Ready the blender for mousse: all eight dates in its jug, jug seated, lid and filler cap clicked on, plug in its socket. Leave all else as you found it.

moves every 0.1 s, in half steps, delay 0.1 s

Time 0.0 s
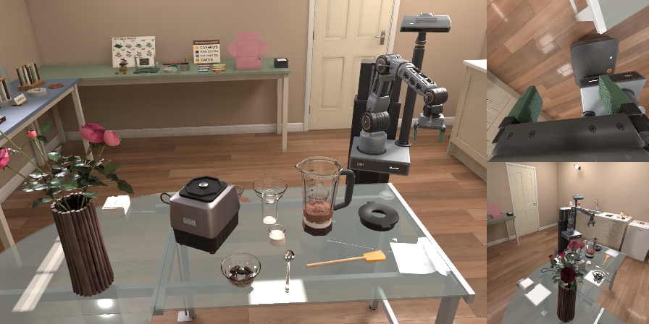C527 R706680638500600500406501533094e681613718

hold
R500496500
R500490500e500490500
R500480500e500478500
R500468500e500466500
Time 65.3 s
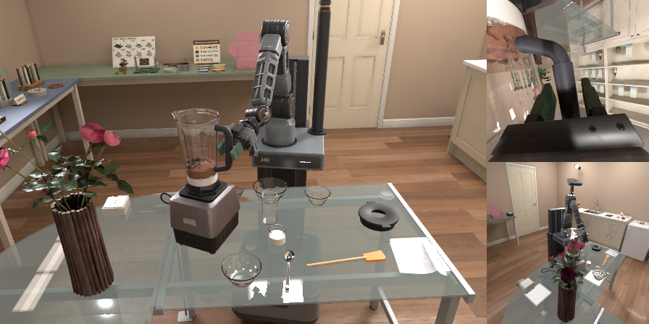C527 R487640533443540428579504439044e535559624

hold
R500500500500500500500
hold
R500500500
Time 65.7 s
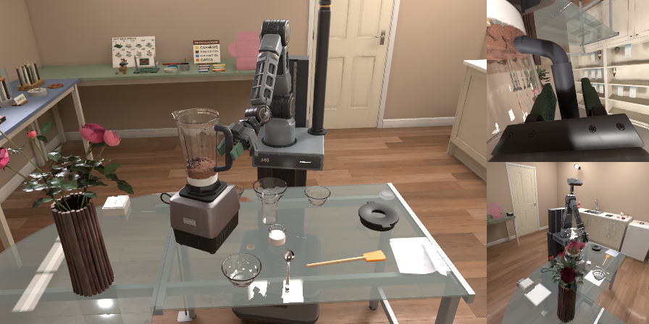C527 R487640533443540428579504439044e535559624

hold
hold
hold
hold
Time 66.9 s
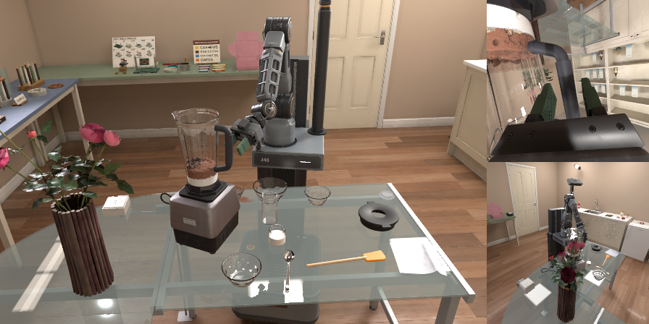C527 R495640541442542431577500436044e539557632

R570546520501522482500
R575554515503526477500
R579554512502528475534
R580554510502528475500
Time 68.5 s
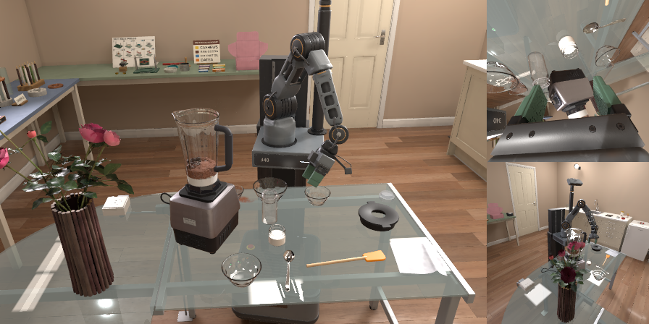C527 R563680550449583479501476403078e562569604

R594548506502530473500
R590548506500528474500
R586544505500526474500
R587546503500526474500
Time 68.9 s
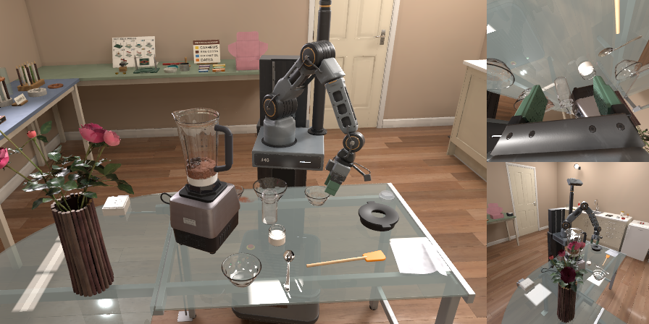C527 R583690552462592489477479405078e571576599

R589546502500528474500
R594548504502530473500
R594550506502530473500
R594550506500528474500
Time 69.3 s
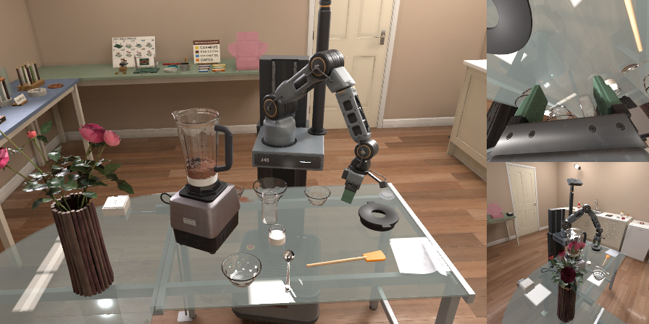C527 R602700553478597496455486412078e579583595

R592550504500528474500
R582544504500526476500
R565536502501522480500
R547526501500516484500
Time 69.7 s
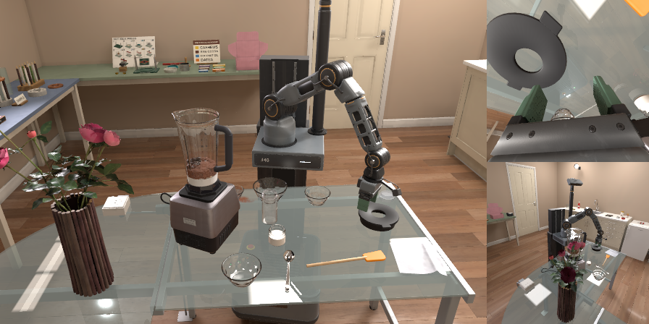C527 R620710555494600500437496422078e586592593

R530516499498510490500
R516508498499506494500
hold
hold
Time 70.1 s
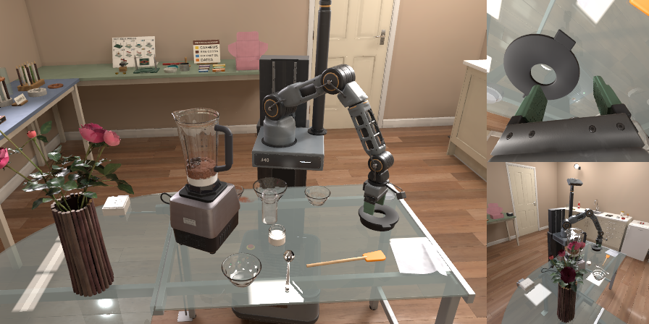C527 R626713555500600500432500427078e589596592

hold
hold
hold
hold
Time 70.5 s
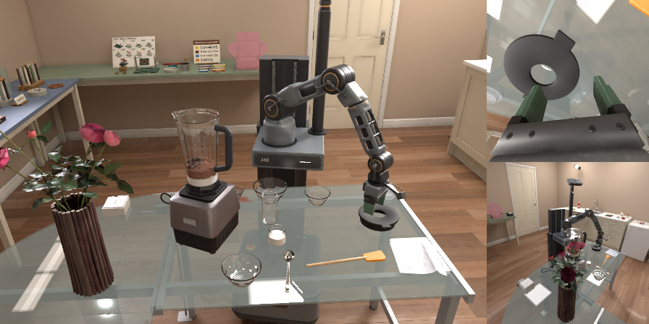C527 R626713555500600500432500427078e589596592

hold
hold
hold
hold
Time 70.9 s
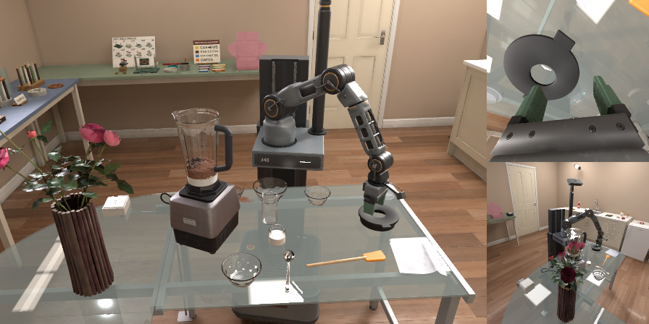C527 R626713555500600500432500427078e589596592

hold
hold
hold
hold
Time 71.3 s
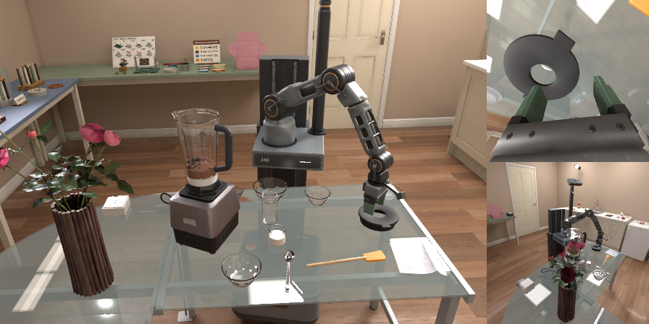C527 R626713555500600500432500427078e589596592

hold
hold
hold
hold
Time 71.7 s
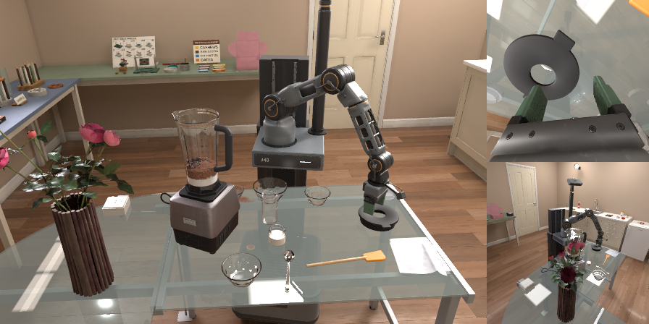C527 R626713555500600500432500427078e589596592

hold
hold
hold
hold
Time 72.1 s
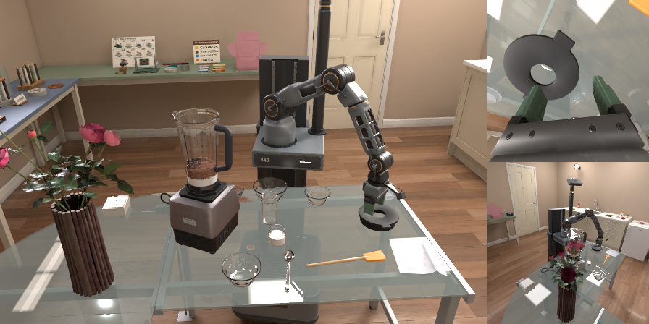C527 R626713555500600500432500427078e589596592

hold
hold
hold
hold
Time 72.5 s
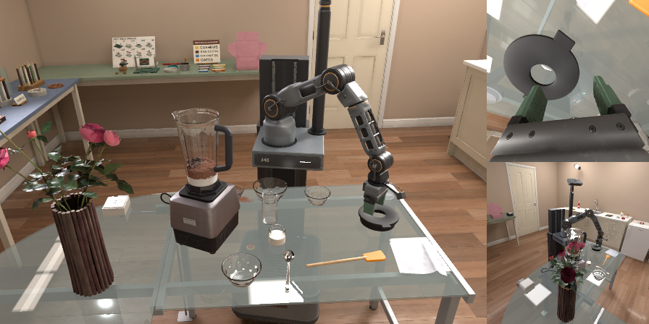C527 R626713555500600500432500427078e589596592

hold
hold
hold
hold
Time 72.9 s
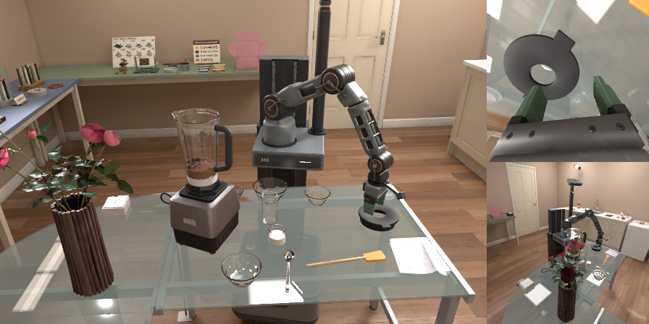C527 R626713555500600500432500427078e589596592

hold
hold
hold
hold
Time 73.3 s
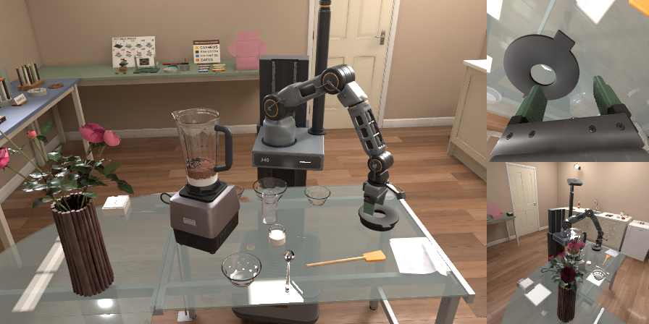C527 R626713555500600500432500427078e589596592

hold
hold
hold
hold
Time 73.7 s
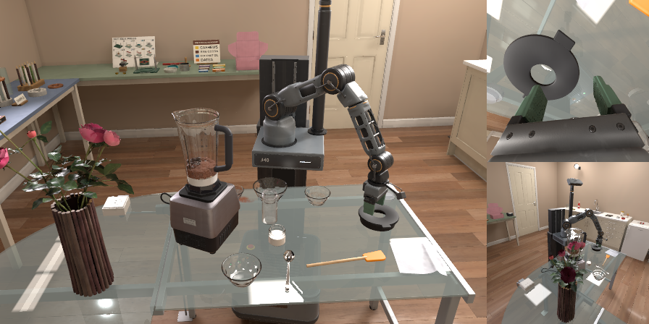C527 R626713555500600500432500427078e589596592

hold
hold
hold
hold
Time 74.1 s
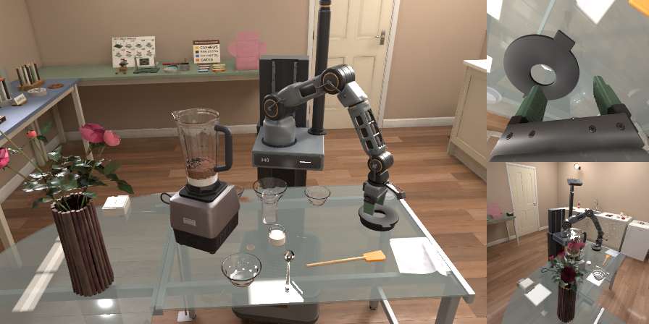C527 R626713555500600500432500427078e589596592

hold
R502508502
R502518502
R504532501500502500500
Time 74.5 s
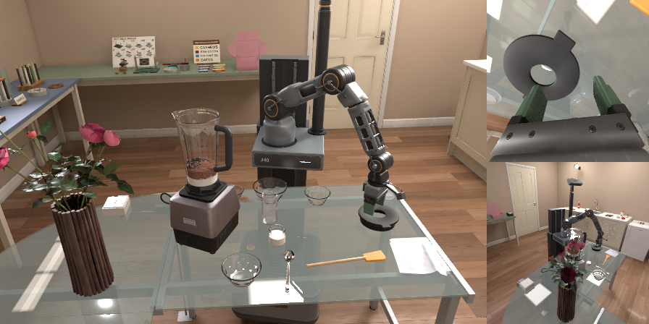C527 R626714555500600500432500427078e589597592

R506542501
R505548503500502500500
R504548501500502500500
R502540500
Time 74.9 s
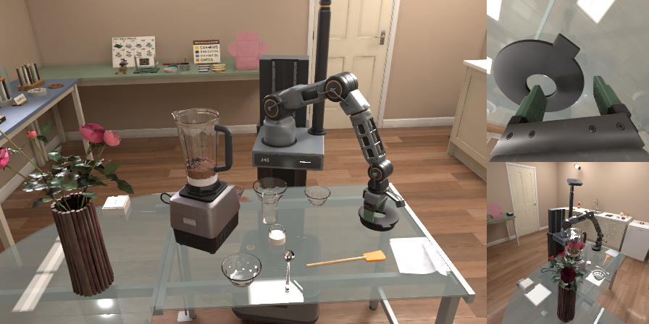C527 R627723556500600500431500428078e592603590

R500532500
R500520502
R500512502
hold
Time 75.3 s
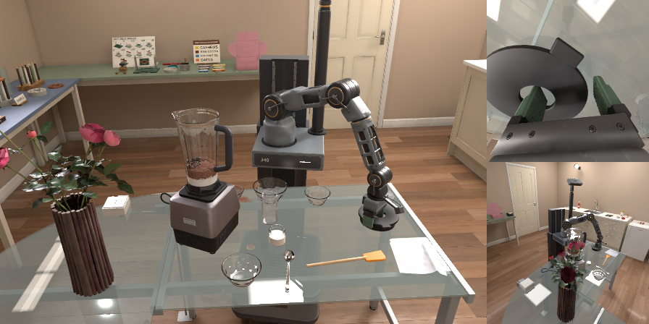C527 R627729556500600500431500428078e594608589

R500502498
hold
hold
hold
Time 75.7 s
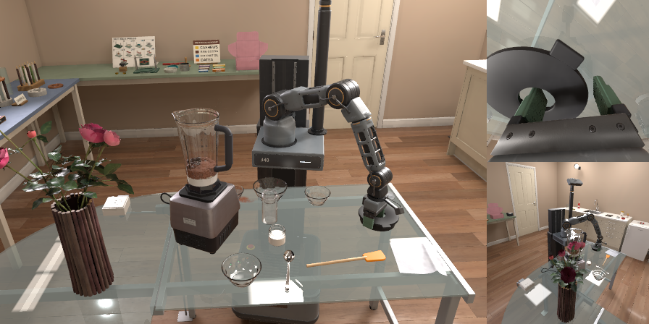C527 R627730556500600500431500428078e594609588

R500500502500500500460
R500500500500500500460
R500500500500500500460
hold
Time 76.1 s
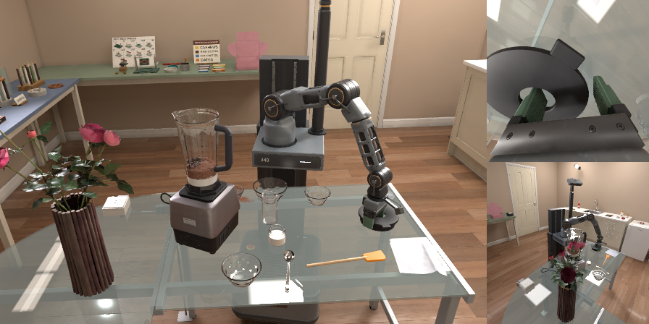C527 R627730556500600500431500428078e594609588

R498500500500500500460
R500500500500500500460
R500500500500500500460
R500500500500500500490
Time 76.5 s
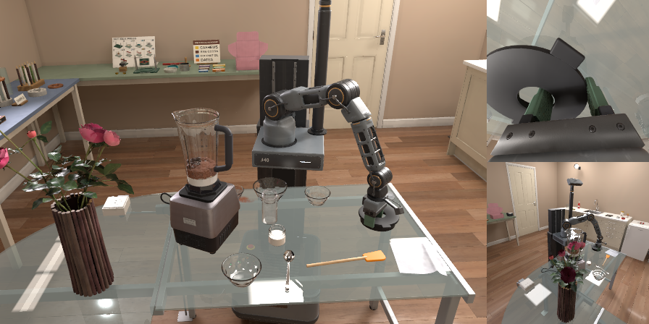C527 R627730556500600500431500428055e594609588

R500500500500500500490
R500500500500500500490
hold
hold
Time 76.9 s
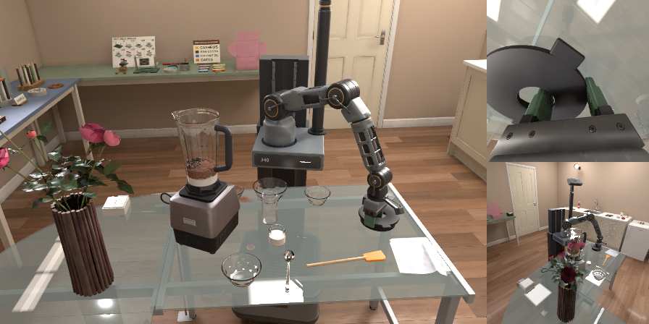C527 R627730556500600500431500428054e594609588

hold
hold
hold
R500490500
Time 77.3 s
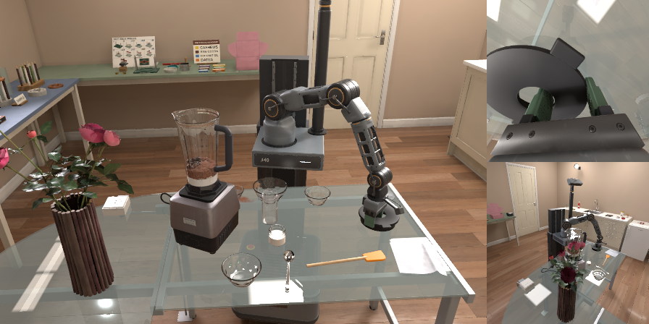C527 R627730556500600500431500428054e594609588

R498476500
R496454501
R492434499
R484414498500502500500
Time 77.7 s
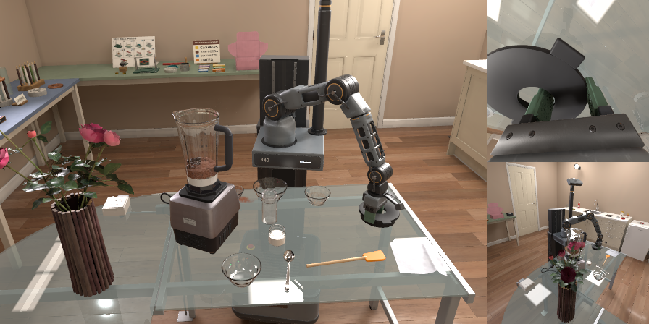C527 R627721556500600500431500428054e591602590

R474404500500504500500
R464402500
R460406500502504500500
R455404499502504500500
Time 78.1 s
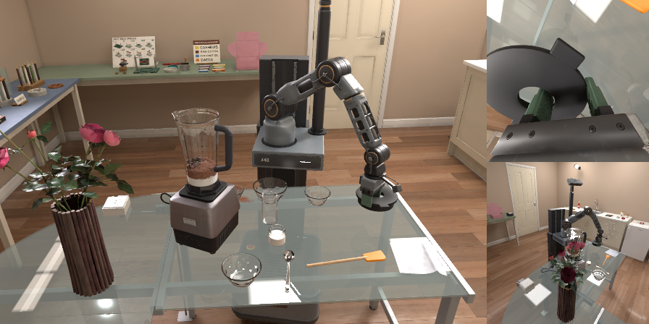C527 R620701556501600500429500429054e583586595

R449402500500506500500
R439406499500506502500
R429412499500506502500
R419424498502506500500
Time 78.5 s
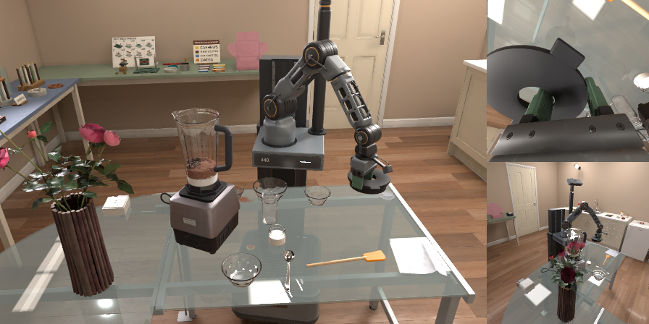C527 R610684555500600500427500432054e573576601

R413430499502508500500
R409434498500508500500
R407434498500508502500
R407434498500508502500
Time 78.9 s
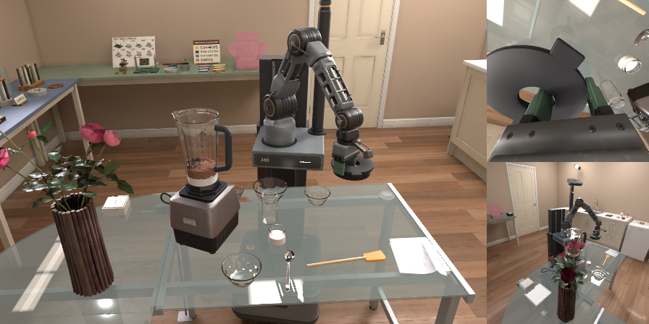C527 R591669555501600500423501436054e560566610

R407434498500510502500
R411438498500508500500
R413440497500508500500
R413438497500508502500
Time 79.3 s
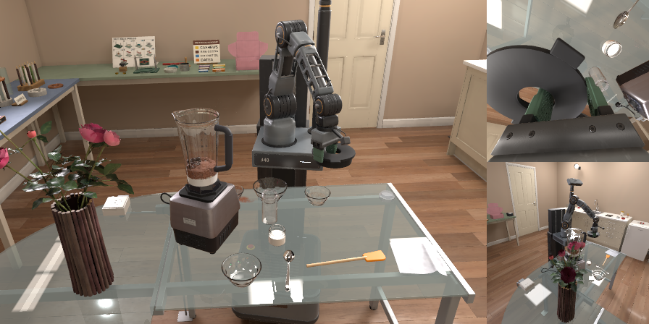C527 R570654555501600500419501441054e547559623

R409434498500508502500
R407432498502508500500
R404434496502508500500
R406434496500508502500
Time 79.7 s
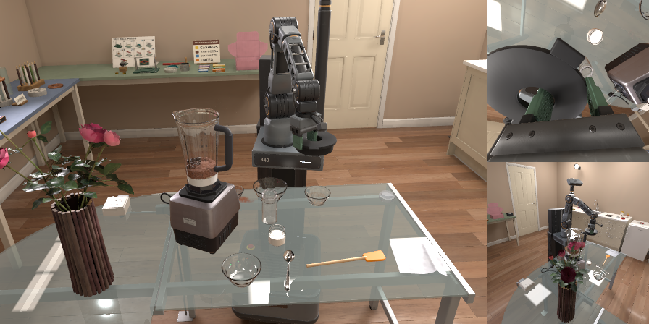C527 R551641555501600500416501446054e542557632

R406434496500510502500
R406432496500510500500
R404432495500508500500
R404434496500508502500
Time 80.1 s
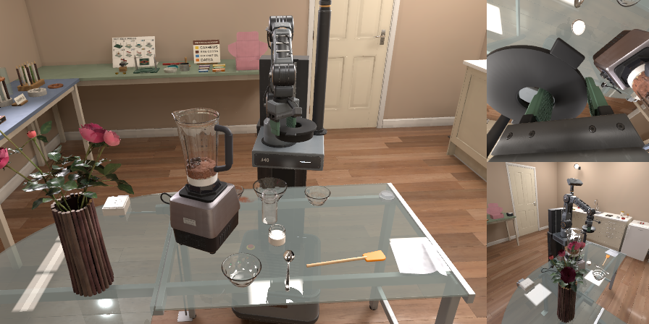C527 R534629554501600500413501450054e541557636

R404434496500508502500
R406434496500508500500
R404434495500508500500
R406442496500510502500
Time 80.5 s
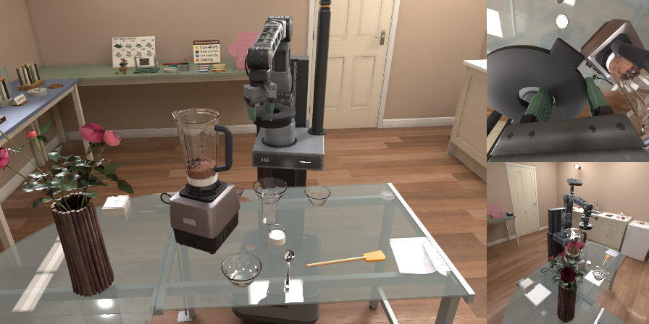C527 R515615554501600500411501455054e540557635

R406450496500510502500
R400458497500508500500
R396464498500508500500
R400472497500508500500
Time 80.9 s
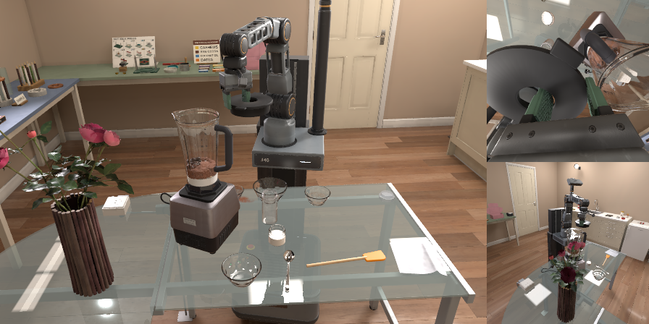C527 R495605554501600500408501461054e535558629

R413476497500508502500
R435484498500506502500
R459490498500504500500
R480496501
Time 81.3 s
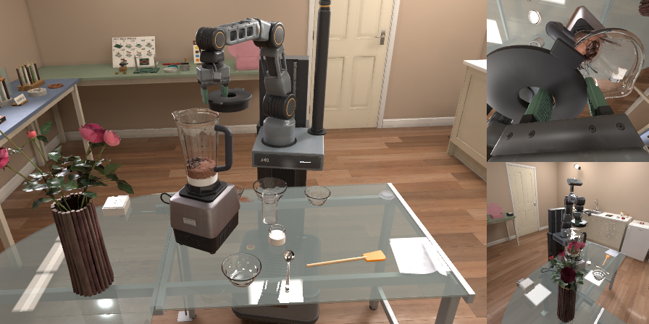C527 R479601554500600500406500465054e528560622

hold
R500500500
hold
hold
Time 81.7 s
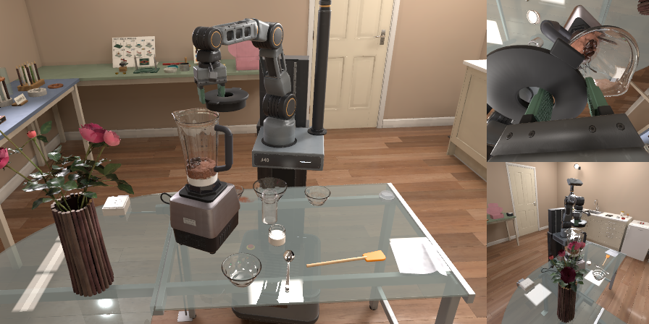C527 R477600554501600500406500466054e527561621

hold
hold
hold
hold
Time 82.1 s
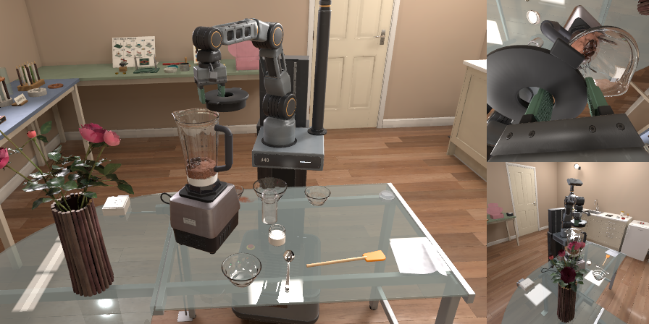C527 R477600554501600500406500466054e527561621

hold
hold
hold
hold
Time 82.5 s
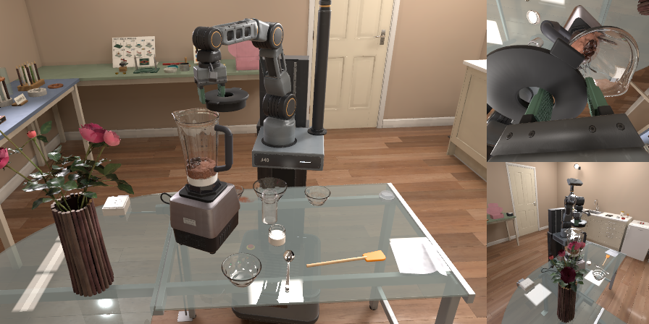C527 R477600554501600500406500466054e527561621

hold
hold
hold
hold
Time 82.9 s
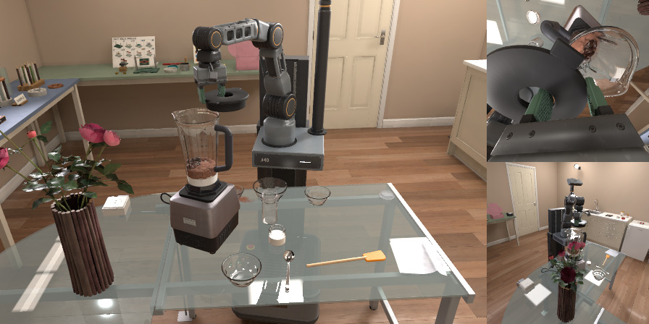C527 R477600554501600500406500466054e527561621

hold
hold
hold
hold
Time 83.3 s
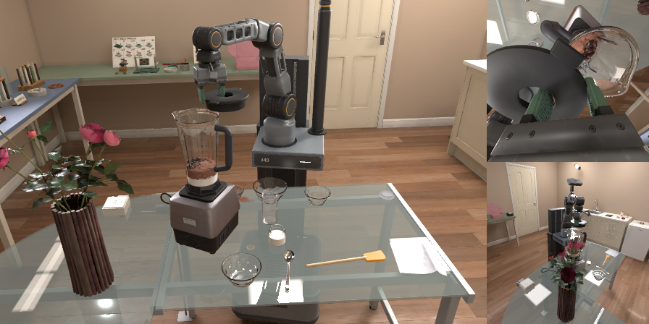C527 R477600554501600500406500466054e527561621

hold
hold
hold
hold
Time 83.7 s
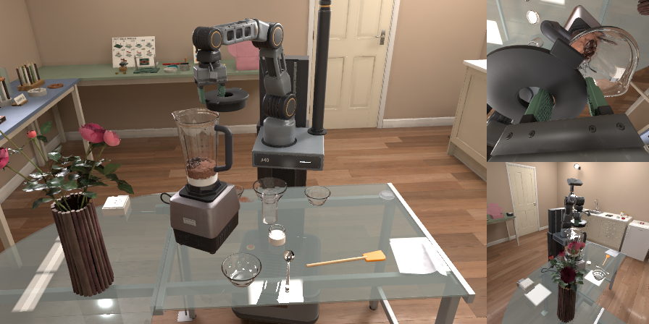C527 R477600554501600500406500466054e527561621

hold
hold
hold
hold
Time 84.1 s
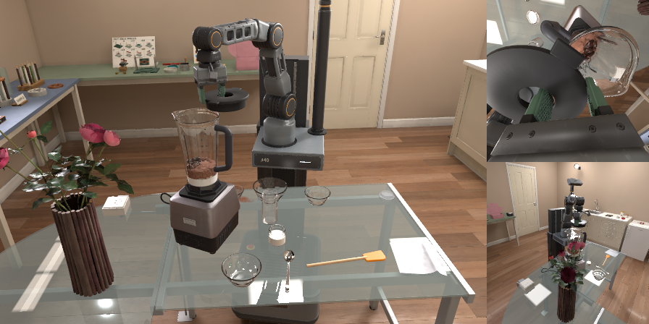C527 R477600554501600500406500466054e527561621

hold
hold
hold
hold
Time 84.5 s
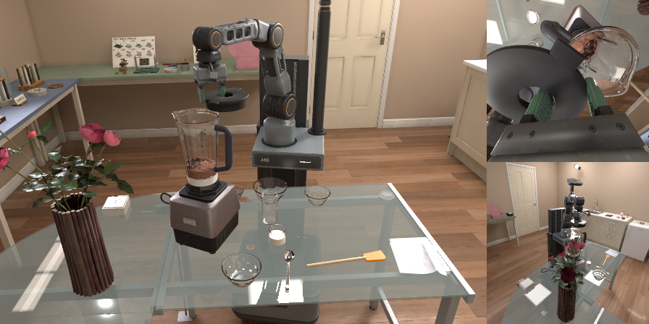C527 R477600554501600500406500466054e527561621

hold
hold
hold
hold
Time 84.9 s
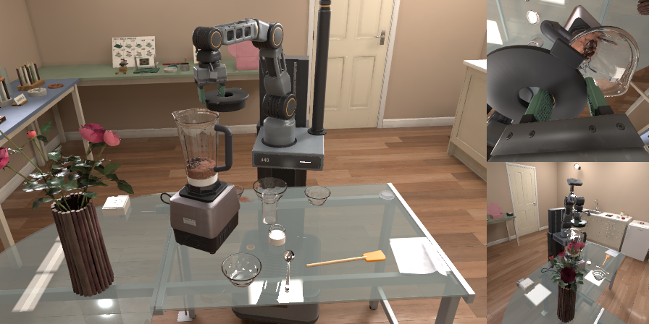C527 R477600554501600500406500466054e527561621

hold
hold
hold
R491500497
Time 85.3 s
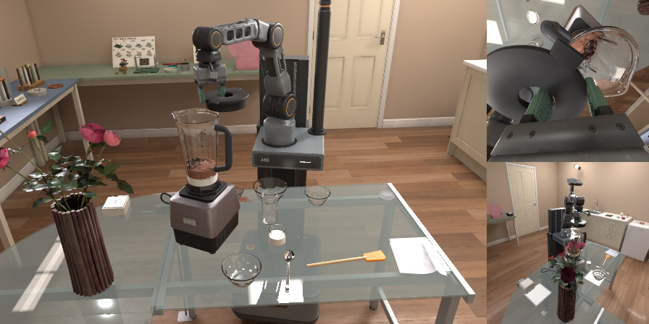C527 R477600554501600500406500466054e527561621

R481500493
R466500487
R451502483
R440502481
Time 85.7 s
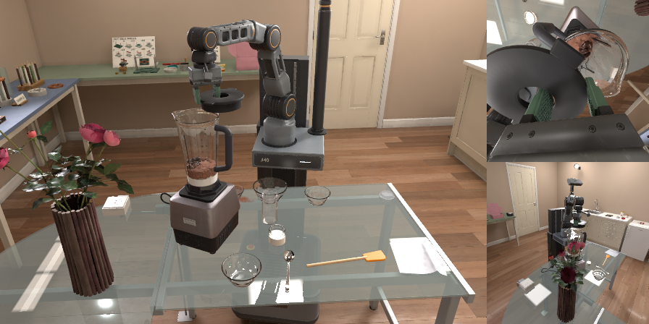C527 R472600552501600500406500466054e524562619

R434504478
R434506478
R440510481
R453512485
